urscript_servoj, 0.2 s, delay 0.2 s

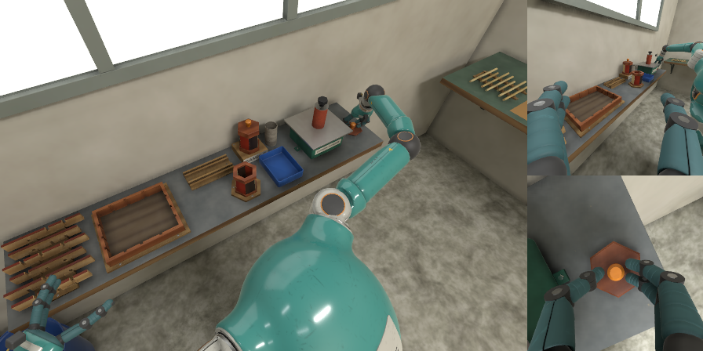R joints 128 134 -113 67 -76 64 -90, 289 -823 41, 26 -24 -94, -68 -74 0, 29, tips 0 -24 145, 12 22 146, -12 22 147. L joints 34 57 50 109 -48 84 -128, 421 333 250, 34 -94 -7, -94 -34 -4, 126, tips 0 75 145, 12 -74 147, -12 -74 147. Torso joints 326. Base. Camera -31 224 937, 39 -48 -78, -78 -63 0
servoj([2.2411, 2.3332, -1.9667, 1.1657, -1.3295, 1.1159, -1.5687]) # right
rq_move(197) # right
set_thumb([0.000, -0.024, 0.145]) # right
set_index([0.012, 0.022, 0.146]) # right
set_middle([-0.012, 0.022, 0.147]) # right
servoj([0.5922, 0.9973, 0.8721, 1.9005, -0.8434, 1.4709, -2.2418]) # left
rq_move(0) # left
set_thumb([0.000, 0.075, 0.145]) # left
set_index([0.012, -0.074, 0.147]) # left
set_middle([-0.012, -0.074, 0.147]) # left
set_torso([0.326])
set_base([0.000, 0.000, 0.0000])

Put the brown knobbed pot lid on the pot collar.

servoj([2.2389, 2.3270, -1.9760, 1.1634, -1.3283, 1.1086, -1.5679]) # right
rq_move(221) # right
set_thumb([0.000, -0.018, 0.145]) # right
set_index([0.012, 0.015, 0.146]) # right
set_middle([-0.012, 0.014, 0.147]) # right
servoj([0.5931, 0.9983, 0.8724, 1.9003, -0.8429, 1.4704, -2.2412]) # left
